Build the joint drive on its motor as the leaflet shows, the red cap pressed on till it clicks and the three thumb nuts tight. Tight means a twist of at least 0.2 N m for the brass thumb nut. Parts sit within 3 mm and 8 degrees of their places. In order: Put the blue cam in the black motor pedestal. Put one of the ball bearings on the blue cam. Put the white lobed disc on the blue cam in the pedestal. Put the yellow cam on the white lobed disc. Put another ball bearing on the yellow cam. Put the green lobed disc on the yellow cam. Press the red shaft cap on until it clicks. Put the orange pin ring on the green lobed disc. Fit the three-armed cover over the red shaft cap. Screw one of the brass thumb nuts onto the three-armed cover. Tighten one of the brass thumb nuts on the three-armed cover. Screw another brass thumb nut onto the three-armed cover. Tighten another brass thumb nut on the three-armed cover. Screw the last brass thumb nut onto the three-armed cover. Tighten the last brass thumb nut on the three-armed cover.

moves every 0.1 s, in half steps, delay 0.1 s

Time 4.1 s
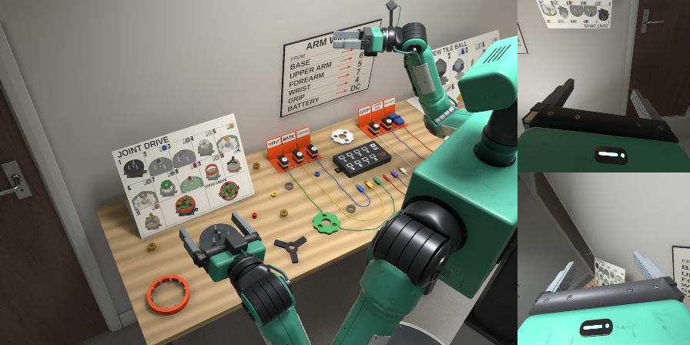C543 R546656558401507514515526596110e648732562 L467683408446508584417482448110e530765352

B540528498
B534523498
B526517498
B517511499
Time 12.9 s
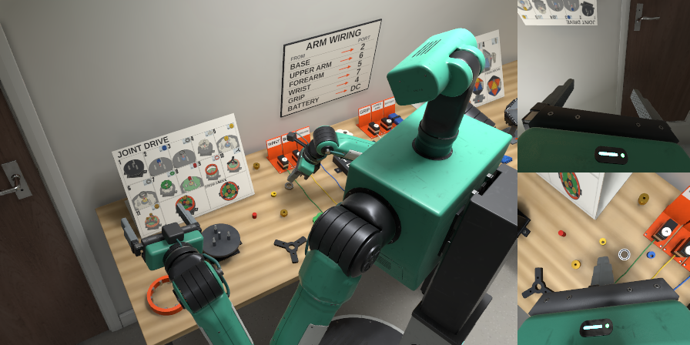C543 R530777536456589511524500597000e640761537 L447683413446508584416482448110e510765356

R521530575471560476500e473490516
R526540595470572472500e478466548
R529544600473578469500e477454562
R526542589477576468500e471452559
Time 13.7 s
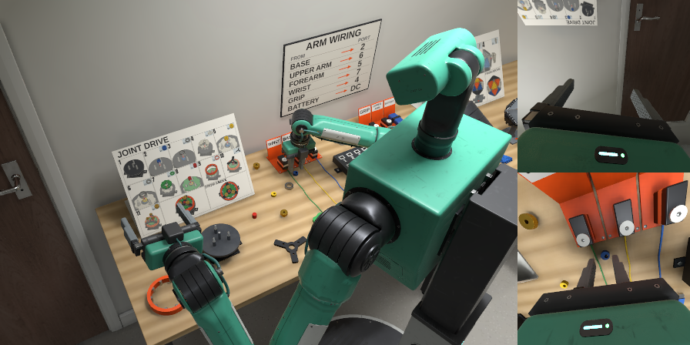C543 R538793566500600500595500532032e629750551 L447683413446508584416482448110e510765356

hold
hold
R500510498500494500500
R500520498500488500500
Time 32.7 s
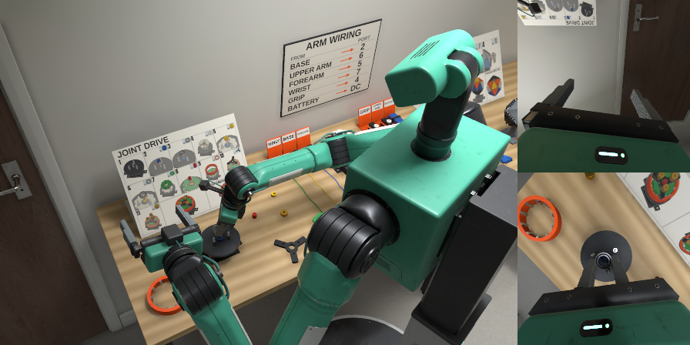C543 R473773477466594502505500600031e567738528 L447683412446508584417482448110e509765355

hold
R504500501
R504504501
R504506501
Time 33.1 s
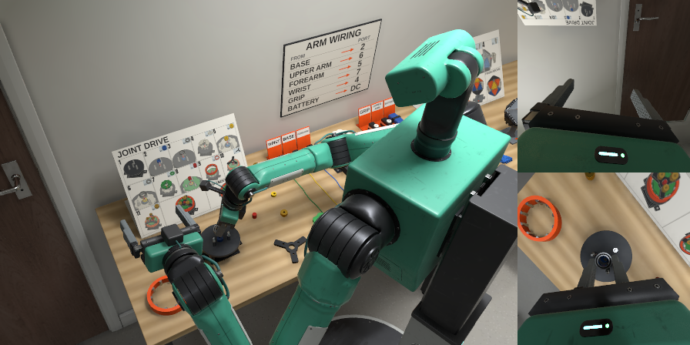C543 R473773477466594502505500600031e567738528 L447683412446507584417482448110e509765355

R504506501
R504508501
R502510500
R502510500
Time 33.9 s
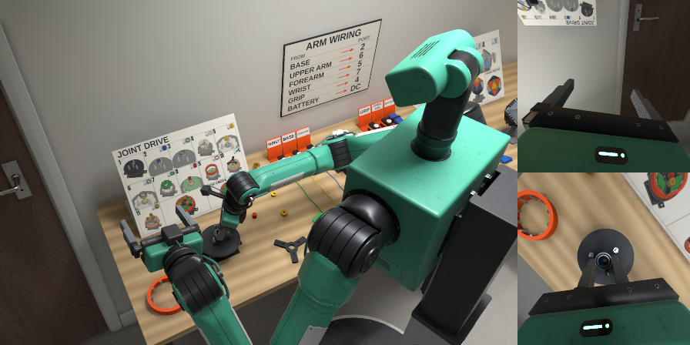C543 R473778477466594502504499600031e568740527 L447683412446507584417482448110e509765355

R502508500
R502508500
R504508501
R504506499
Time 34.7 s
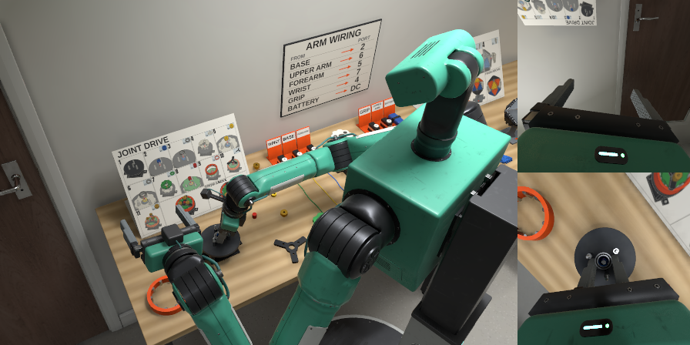C543 R473781477466594502504499600031e569741527 L447683412446507584417482448110e509765355

R502498500e498500500
hold
R502498500
hold
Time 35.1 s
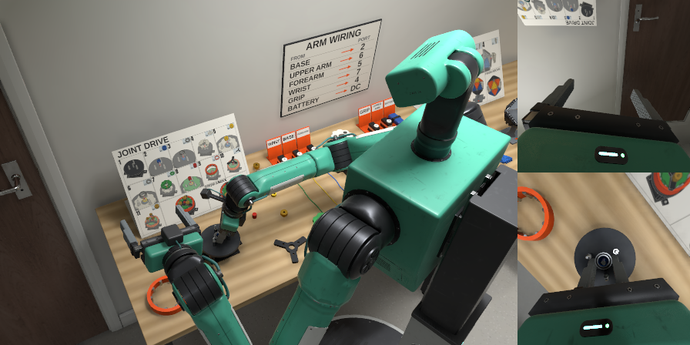C543 R473781477466594502504499600031e569741527 L447684412446508584417482448110e509765355

hold
hold
hold
R504498499
R505500497
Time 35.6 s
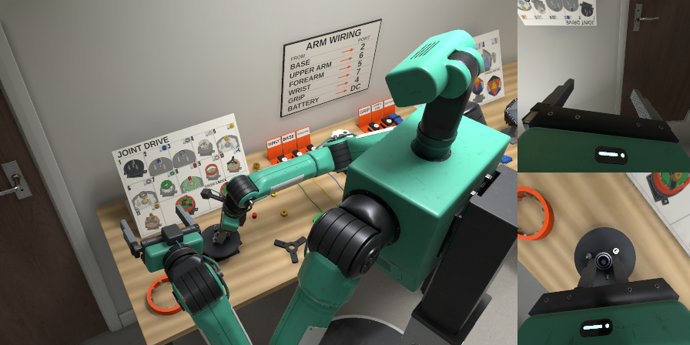C543 R473781477466594502504499600031e569741527 L447683412446507584417482448110e509765355

hold
R504502499
R502504500
R502504500
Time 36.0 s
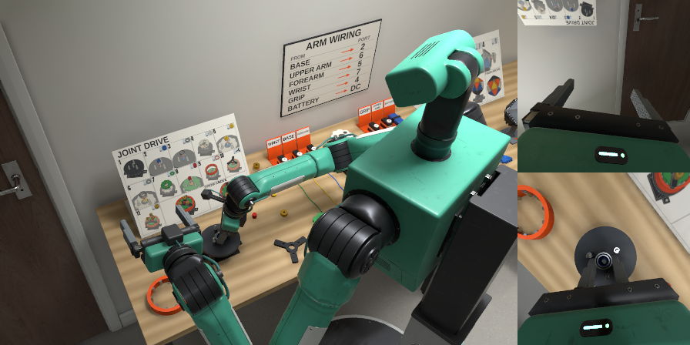C543 R473782477466594502504499600031e569741527 L447683412446507584417482448110e509765355

R502506500
R502508500
hold
hold
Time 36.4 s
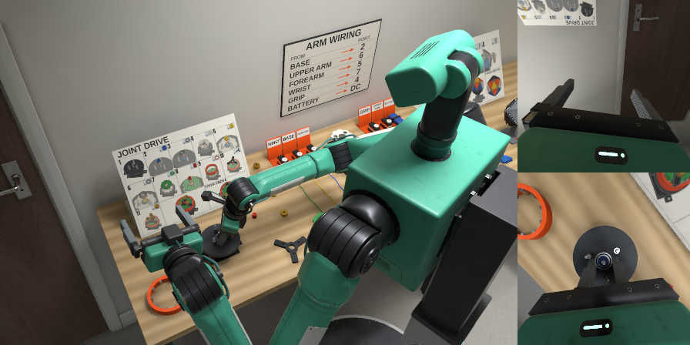C543 R473784477466594502504499600031e569742527 L447683412446507584417482448110e509765355

hold
R502498500500500500511
hold
hold
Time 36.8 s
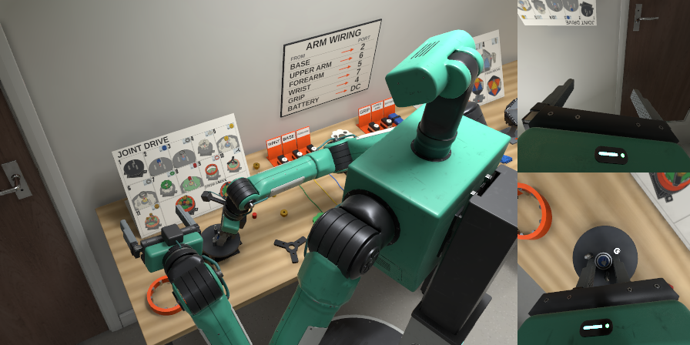C543 R473784477466594502504499600042e569742527 L447683412446507584417482448110e509765355

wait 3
R502480500500500500540
R502460500500500500540
R502448499500500500540
R505446503500502500539
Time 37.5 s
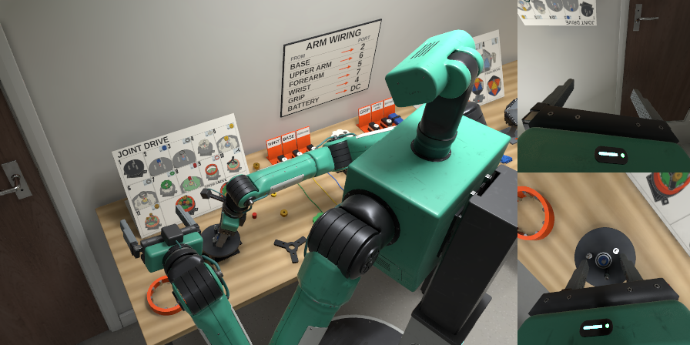C543 R473779477467594502504499600081e568739528 L447683412446507584417482448110e509765355

R520456521500506500500
R539472544500510498500
R559484570499514498500
R573494588499516498500
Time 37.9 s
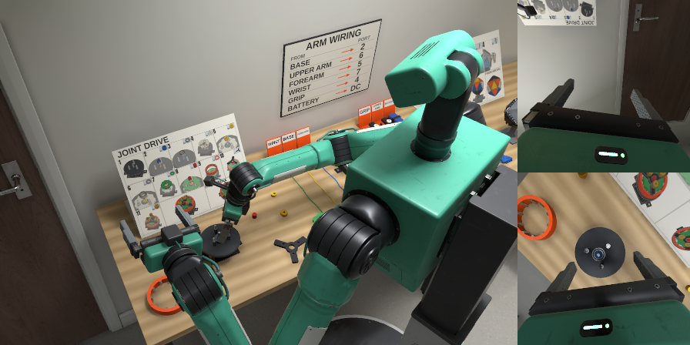C543 R478770483467594504510499599110e573738536 L447683412446507584417482448110e509765355

R582502596499518498500e582514559
R582506596499518496500e588514554
R582508596499520496500
R582508596500522498500
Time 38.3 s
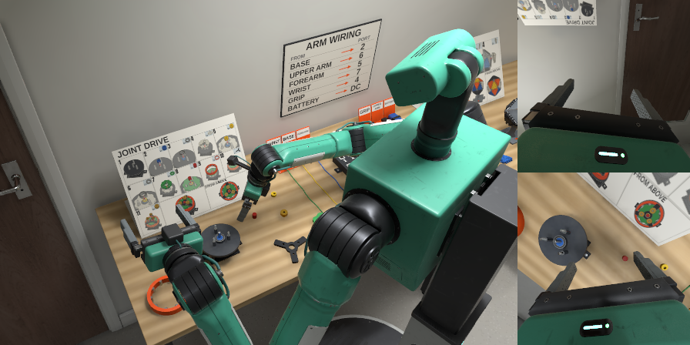C543 R498771507470595508525500597110e592741549 L447683412446507584417482448110e510765355

R581508598500522498500
R582508596499522496500
R581508598499524498500
R581508598500526498500
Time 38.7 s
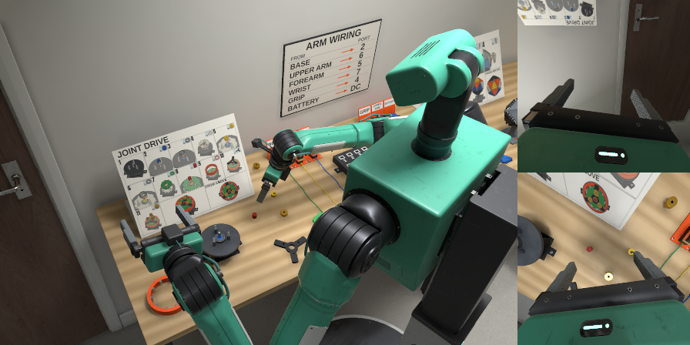C543 R513773526473596512540500592110e614740558 L447683412446507584417482448110e510765355

R582508596500526498500
R580506595500524498500
R581508598502524499500
R580508595502526500500
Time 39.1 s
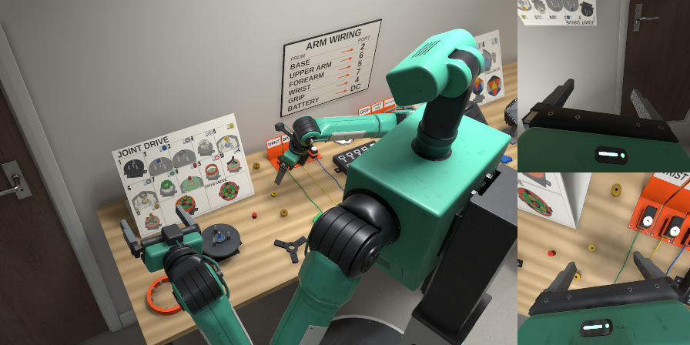C543 R531775548477596517557499582110e635735564 L447683412446507584417482448110e510765355

R580508595502526500500
R582506596502526500500
R581506598502526500500
R582508596502524500500
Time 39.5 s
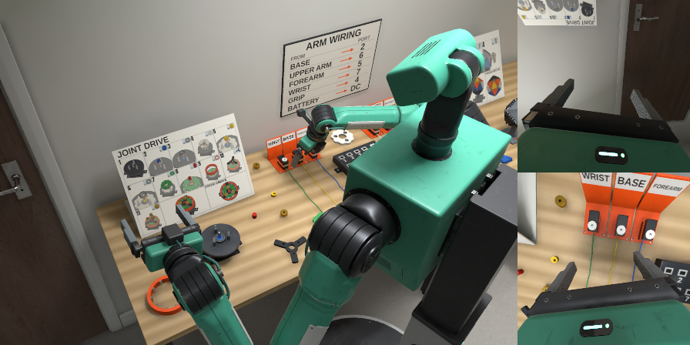C543 R551777572481595522574499568110e654728565 L447683412446507584417482448110e510765355

R580508595502522500500
R580506595502522500500
R580506595502522500500
R580508595504522501500
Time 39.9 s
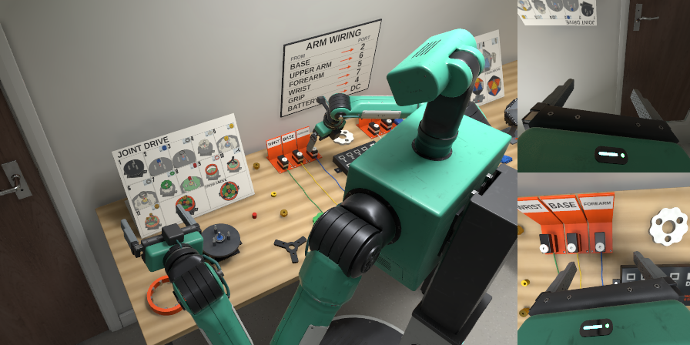C543 R566779591484595526583499556110e669720565 L447683412446507584417482448110e510765355

R580514595503520503500
R577520591503518503500
R570530583502518500500
R559540570502516500500
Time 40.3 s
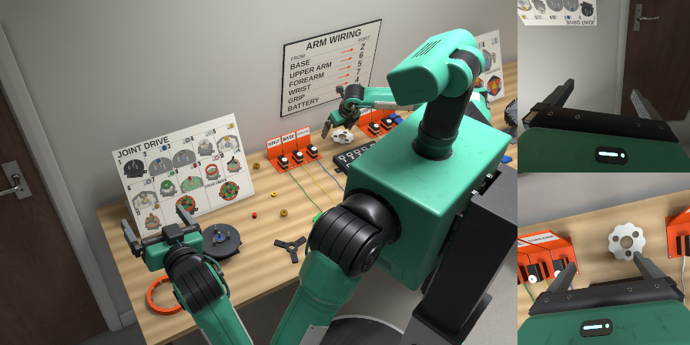C543 R583783611486594530590499543110e677715563 L447683412446507584417482448110e510765355

R537544542503514503500
R518538519503512503500
R505522503
hold
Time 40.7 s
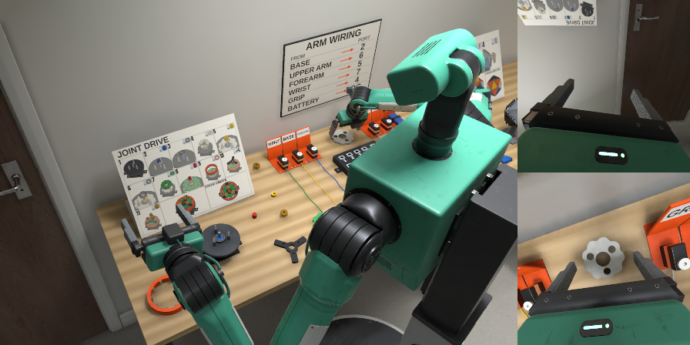C543 R590792620488594532594500534110e677717562 L447683412446508584417482448110e510765355

R500498498
hold
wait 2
R499498498
R497496497
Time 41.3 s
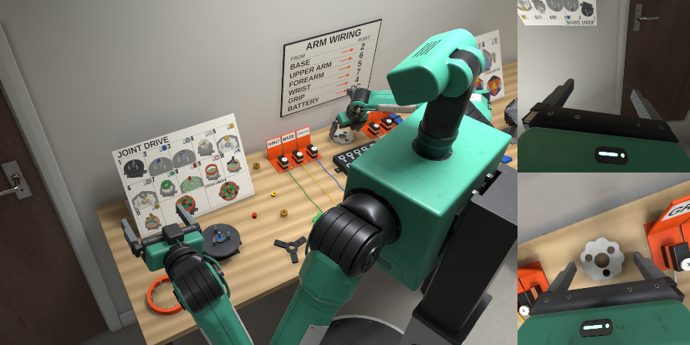C543 R590792620488594532594500534110e677717562 L447683412446508584417482448110e510765355

hold
hold
hold
R499510496
R499520496502502500500
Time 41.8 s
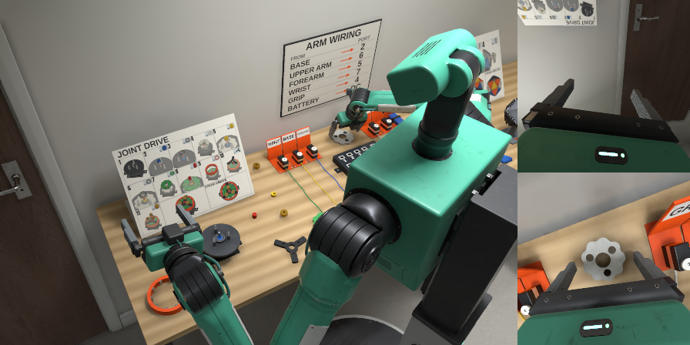C543 R589793620488594532594500534110e677717562 L447683412446508584417482448110e510765355

R499522496
R500518498
R500512498
R502506499
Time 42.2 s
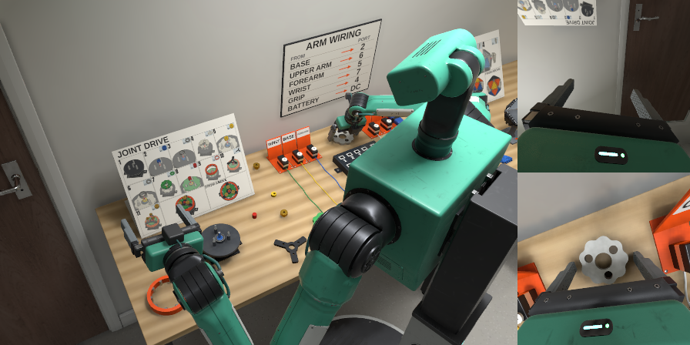C543 R589797620488594533594500533110e676720561 L447683412446508584417482448110e510765355

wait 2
R500498498
hold
R500498498500500500460
R500498498500500500460
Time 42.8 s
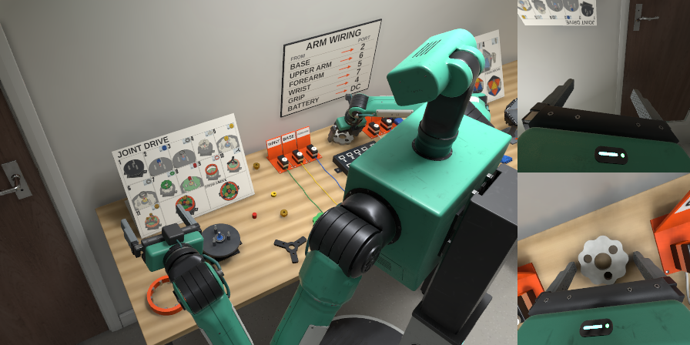C543 R589798620488594533594500533098e676720561 L447683412446508584417482448110e510765355

R500498498500500500460
R500498498500500500460
R500498498500500500490
R500498498500500500490
R500498498500500500490
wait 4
R499472496500496500500
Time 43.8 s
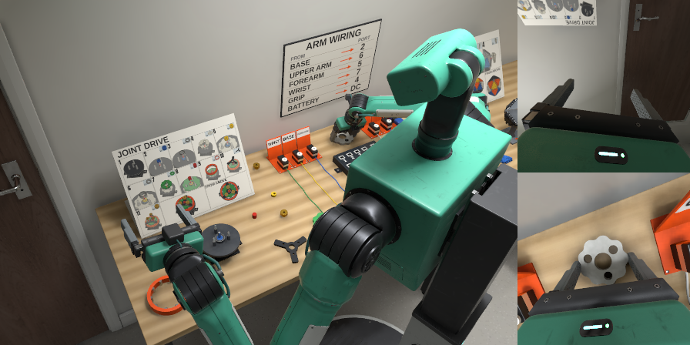C543 R589798619488594533594500533090e676720561 L447683412446508584417482448110e510765355

R493444488500492500500
R474428465500490500500
R452428437500488500500
R434442416500486500500e481500510
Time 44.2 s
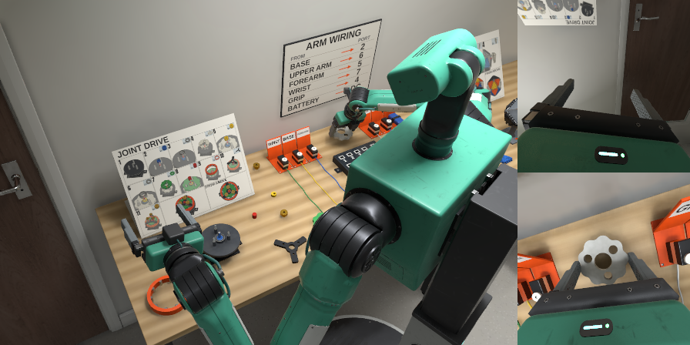C543 R583784612486594532592500540090e677716563 L447683412446507584417482448110e510765355

R422462405500482500500
R419476400500482500500
R419486400500482500500
R420488398500480500500
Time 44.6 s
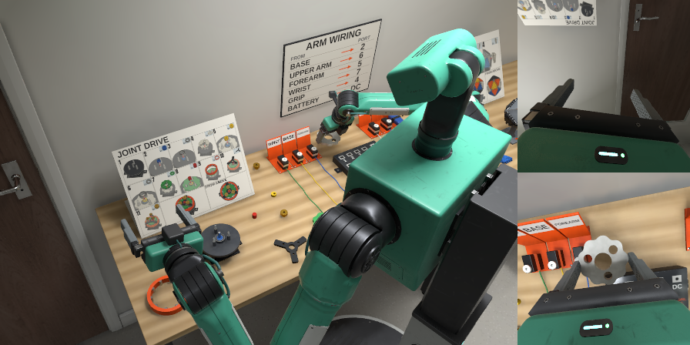C543 R564779588482594530585499553090e668722564 L447683412446508584417482448110e510765355

R420488398500478500500
R420488398500478502500
R420490398498478501500
R420490398498478500500e414536498
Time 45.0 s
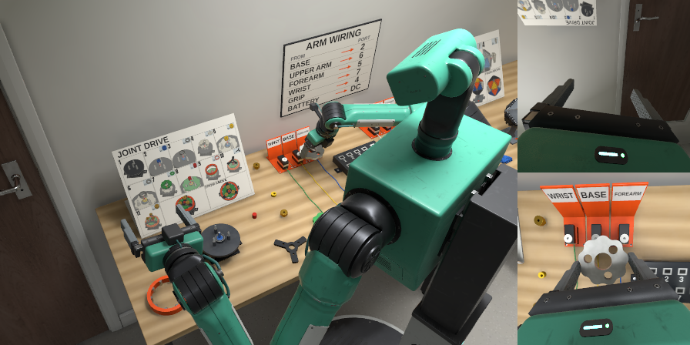C543 R548777568477594527576500565090e653731564 L447683412446508584417482448110e510765355

R419490400500478500500e408532496
R419488400500478500500
R421488401500478502500
R422488399500476502500
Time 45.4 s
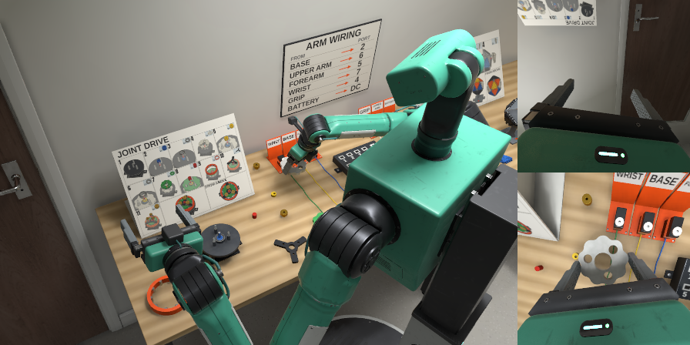C543 R529775547473594522564500577090e632738561 L447683412446508584417482448110e509765355

R420490398500476500500
R420488398500478500500
R421488401500478502500
R421488401500478502500
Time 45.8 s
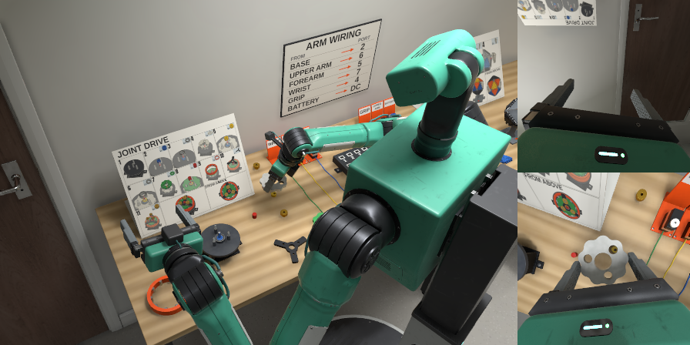C543 R511772524470594517549500587090e609743555 L447683412446508584417482448110e509765355

R422490399500480500500
R420488398500480500500
R421488401500480502500
R421488401500482502500
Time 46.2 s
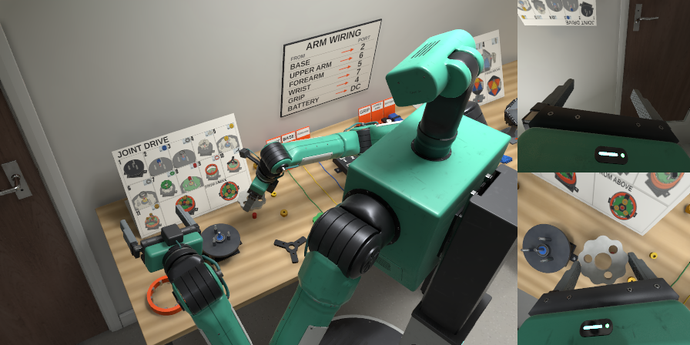C543 R493771502468594513535499594090e587742544 L447683412446508584417482448110e509765355

R423492401498484501500
R428494408500486502500
R437502419500488502500
R454512442500490502500
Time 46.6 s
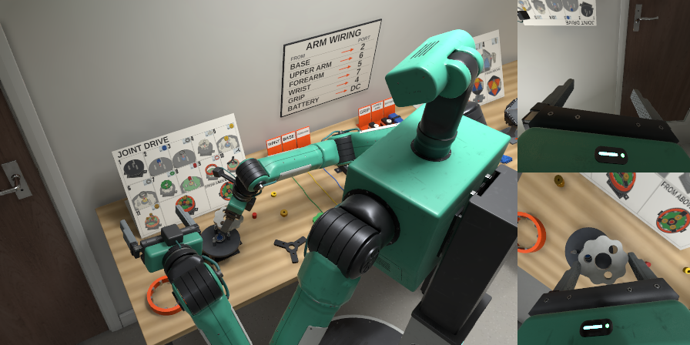C543 R475771480466594508524500597090e569739530 L447683412446508584417482448110e509765355

R475518467500492502500
R493512488
R500504498
hold
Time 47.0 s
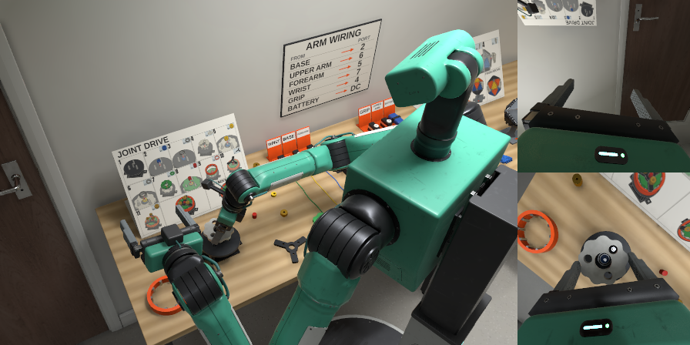C543 R473773477465594508521500598090e566739526 L447683412446508584417482448110e509765355

hold
hold
hold
R504498501
R505498503
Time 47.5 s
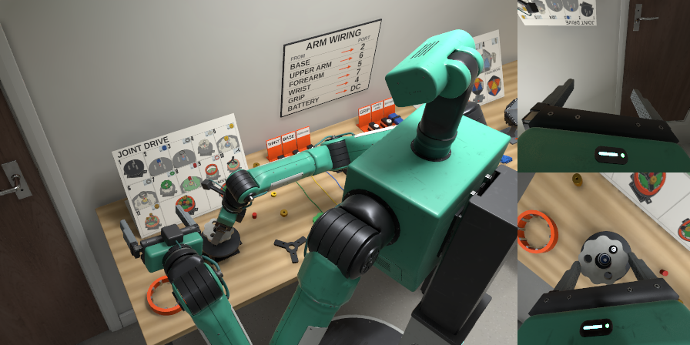C543 R473773477466594508521500598090e566739526 L447683412446507584417482448110e509765355

hold
hold
hold
R502498499500498500500
R502502500
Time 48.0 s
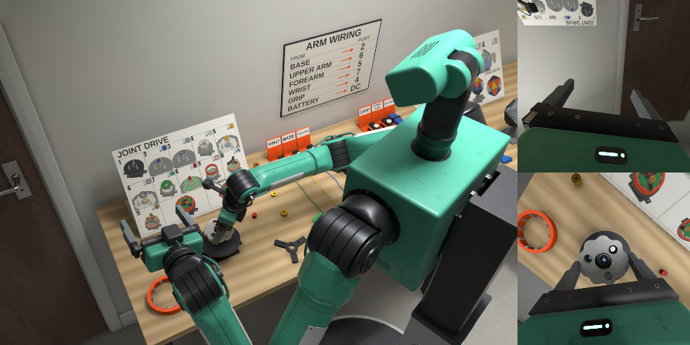C543 R473773477466594507521500598090e567739526 L447683412446507584417482448110e509765355

R502506500
R504508501
R504510501
R502510500
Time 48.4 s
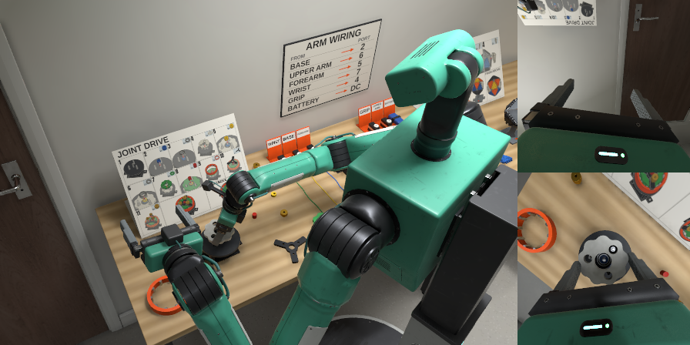C543 R473776477466594507520500598090e567740526 L447683412446508584417482448110e509765355

R502508499
R504508499
R504510501
R502510500
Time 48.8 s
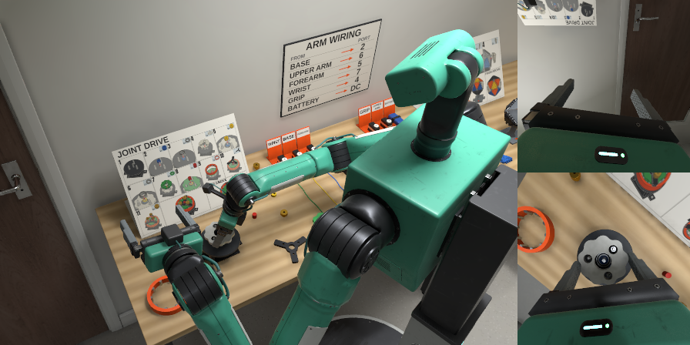C543 R473778477466594507520500598090e568741526 L447683412446507584417482448110e509765355

R502508500
R502506499
R504504499
R504504499
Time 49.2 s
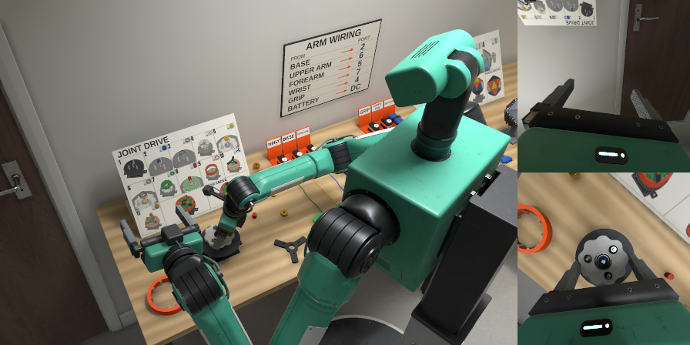C543 R473780477466594507520500598090e568741525 L447683412446508584417482448110e509765355

R502504500
R502504500
R502504499
R502504499
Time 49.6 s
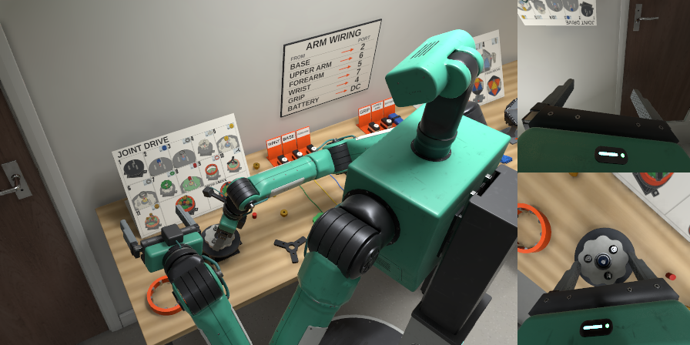C543 R473782477466594507520500598090e568742525 L447683412446508584417482448110e509765355

R502504500
R504506501
R504508501
R502508500
